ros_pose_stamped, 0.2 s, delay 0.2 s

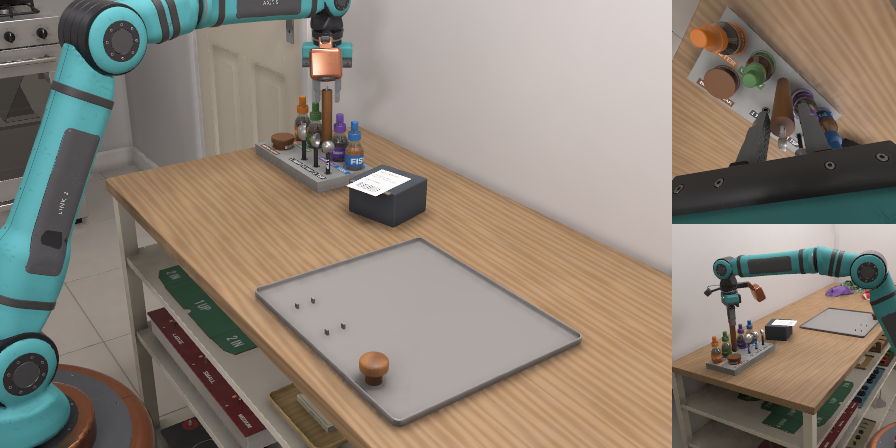R 783 392 165, 0 0 -100, 94 -34 0, 33. Base. Camera 276 -1255 680, 27 86 -44, 95 -30 0
pose: {position: {x: 0.7830, y: 0.3917, z: 0.1649}, orientation: {x: 0.817, y: 0.576, z: 0.000, w: 0.000}}
gripper: {position: 0.0331}
base: {forward: 0.0000, left: 0.0000, turn_left: 0.000}

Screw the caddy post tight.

pose: {position: {x: 0.7831, y: 0.3924, z: 0.1643}, orientation: {x: 0.446, y: 0.895, z: -0.002, w: 0.000}}
